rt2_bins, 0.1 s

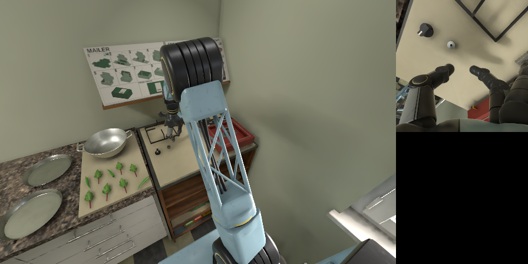R 725 -31 111, 0 1 -100, 60 -80 0, 35, tips 0 -30 176, 30 125 157, 0 28 178, -30 125 157. Camera 17 165 724, 70 -35 -63, -45 -89 0

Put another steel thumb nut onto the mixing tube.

0 131 139 122 129 129 120 198 128 128 128 128 128 128 128 128 128 128 128 128
